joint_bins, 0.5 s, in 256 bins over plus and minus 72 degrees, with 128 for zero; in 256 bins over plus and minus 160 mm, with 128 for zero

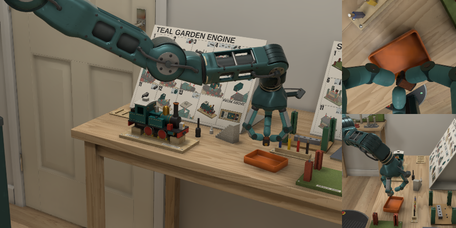R joints 35 54 41 37 -80 110, 597 -287 871, 0 0 -100, -84 -54 0, 18, tips 0 -15 134, 16 9 137, -16 9 137. Torso joints 652. Base. Camera -600 -1058 1433, 69 64 -33, 69 -73 2

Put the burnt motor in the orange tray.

128 128 128 128 127 128 7 128 128 128 128 128 128 128 128 128 121 128 128 128
